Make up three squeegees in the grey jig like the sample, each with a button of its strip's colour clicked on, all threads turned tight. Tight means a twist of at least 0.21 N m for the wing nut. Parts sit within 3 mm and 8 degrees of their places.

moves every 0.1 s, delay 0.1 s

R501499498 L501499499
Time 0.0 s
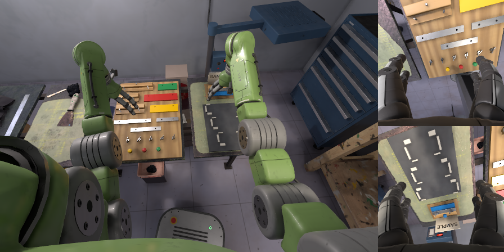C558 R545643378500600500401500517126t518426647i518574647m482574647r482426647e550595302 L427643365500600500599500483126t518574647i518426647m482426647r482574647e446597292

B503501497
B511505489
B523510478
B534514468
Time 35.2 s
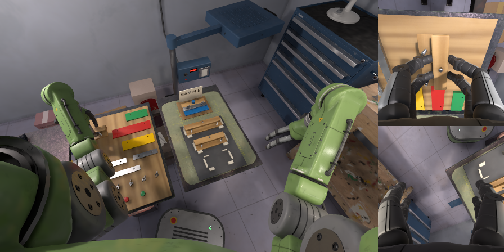C558 R597642319500600500401500517126t518426647i518574647m482574647r482426647e564605255 L391671353500600501467499594023t519518646i518479646m482479646r482519646e434623289

L568495492
L569497491
L569497490
L568497490
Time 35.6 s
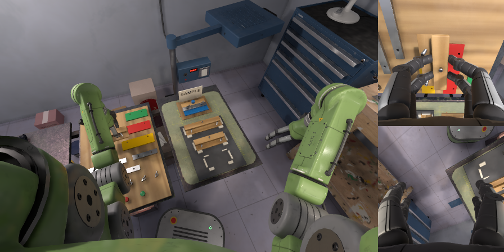C558 R597642319500600500401500517126t518426647i518574647m482574647r482426647e563605255 L419669350499600501467499594023t519518646i518479646m482479646r482519646e446626280

L568498490
L569499489
L569499487
Re500499501 L568499486e512500488
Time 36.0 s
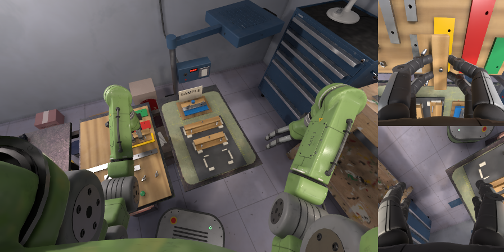C558 R597642319500600500401500517126t518426647i518574647m482574647r482426647e563605255 L447668346499600501467499594023t519518646i518479646m482479646r482519646e455626272

L568500485
L567501484
L567502482
L567502481
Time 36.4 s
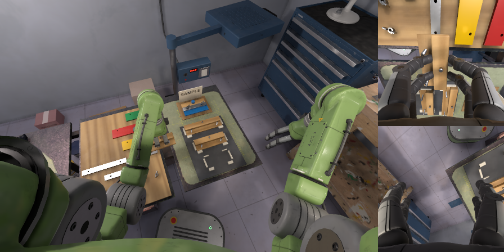C558 R597642319500600500401500517126t518426647i518574647m482574647r482426647e563605255 L474668340499600501467499594023t519518646i518479646m482479646r482519646e459625267

L566503480
L566504479
L565505479
L564505479
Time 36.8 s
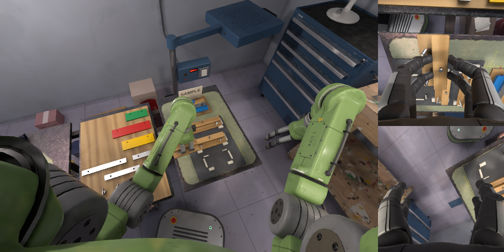C558 R597642319500600500401500517126t518426647i518574647m482574647r482426647e563605255 L501670333499600500467499594023t519518646i518479646m482479646r482519646e464624267

L560505480
L553505481
Re500499500 L545504484e521501507
L534503487
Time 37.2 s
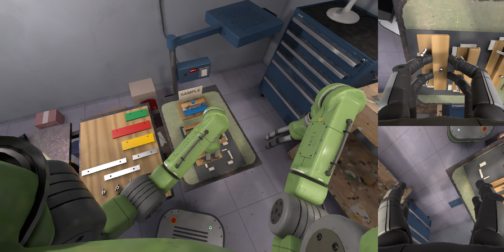C558 R597642319500600500401500517126t518426647i518574647m482574647r482426647e563605255 L525672325499600500467499594023t519518646i518479646m482479646r482519646e472622270

L525502490
L515502493
L509500496
hold
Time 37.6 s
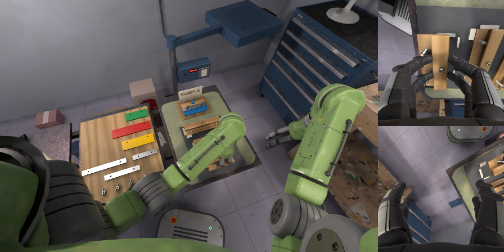C558 R597642319500600500401500517126t518426647i518574647m482574647r482426647e563605255 L537674321499600500467500594023t519518646i518479646m482479646r482519646e478623272

hold
hold
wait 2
L498499499
hold
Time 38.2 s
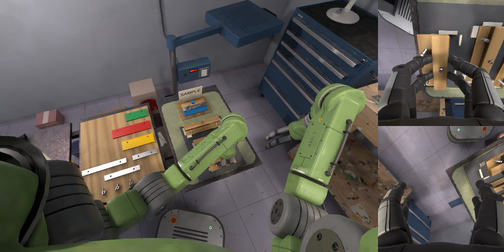C558 R597642319500600500401500517126t518426647i518574647m482574647r482426647e563605255 L538674320500600500467500594023t519518646i518479646m482479646r482519646e479623272

L498499500
hold
hold
L498507506504501500500
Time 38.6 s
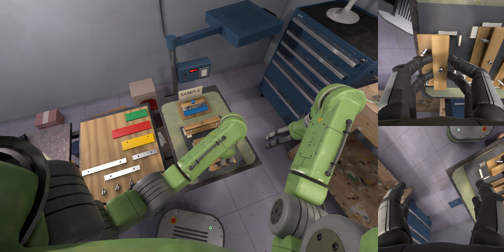C558 R597642319500600500401500517126t518426647i518574647m482574647r482426647e563605255 L538674321500600500467500594023t519518646i518479646m482479646r482519646e478623272

L497513513507502499500
L496516516508502499500
L497515514508501499500
L497513508
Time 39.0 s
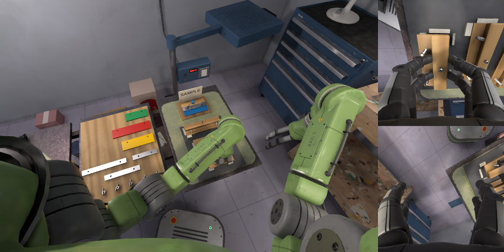C558 R597642319500600500401500517126t518426647i518574647m482574647r482426647e563605255 L537678325501600507469493595023t519518646i518479646m482479646r482519646e478626272

L498509502
L498505499501500501500
L497503499500500502500
L498502498499500503500
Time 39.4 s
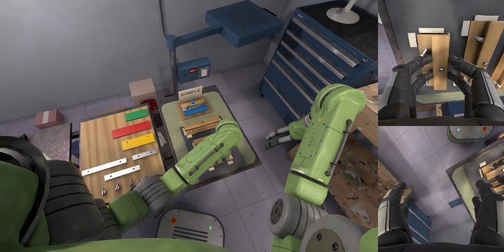C558 R597642319500600500401500517126t518426647i518574647m482574647r482426647e563605255 L536683328500599512469489594023t519518646i518479646m482479646r482519646e477628271

L499502498499500504500
L500502497498500503500
L499501497497500500500
L498501498496500499500
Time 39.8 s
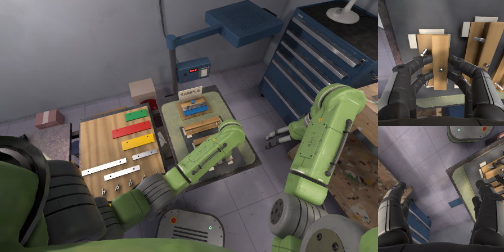C558 R597642319500600500401500517126t518426647i518574647m482574647r482426647e563605255 L536684327496599510470489595023t519518646i518479646m482479646r482519646e479627272

L498503500495500498500
L498504501494500498500
L498503501495500498500
L498502501497500499500
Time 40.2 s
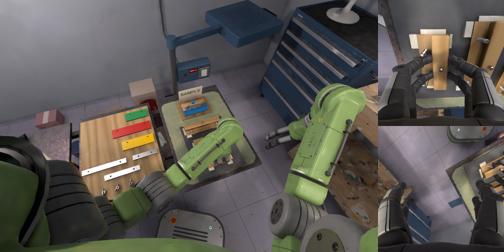C558 R597642319500600500401500517126t518426647i518574647m482574647r482426647e563605255 L536685327498600503469496595023t519518646i518479646m482479646r482519646e479626274

L499501501
L499501500
hold
hold
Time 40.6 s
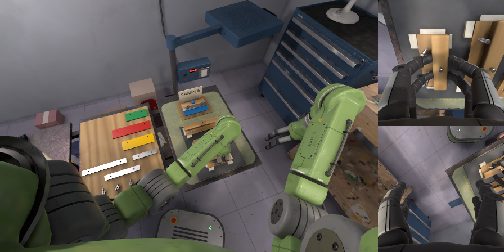C558 R597642319500600500401500517126t518426647i518574647m482574647r482426647e563605255 L536685328499600500469500595023t519518646i518479646m482479646r482519646e480626276

Lt500485494i500522492m500521492r500480492
L499500500t500501500i500501500m500501500r500499500
Li500499500m500499500r500501500
L499499500t500501500i500499500m500499500r500501500
Lt500501500i500499500m500499500r500501500
L499498500t500502500i500498500m500498500r500502500
L499497499t500510500i500492500m500492500r500509500
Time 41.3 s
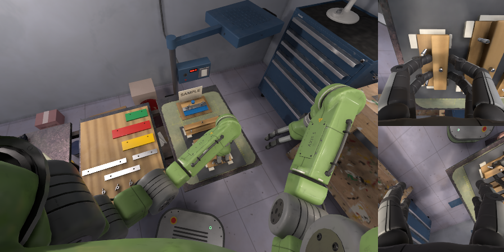C558 R597642319500600500401500517126t518426647i518574647m482574647r482426647e563605255 L536685328499600500469499595029t519521647i518476647m482477646r482521646e480626276

L499494499t500515500i500486500m500486500r500514500
L499485499t500517500i500483500m500483500r500517500
L497477500t500512500r500513500
L486471504i500494500r500508500
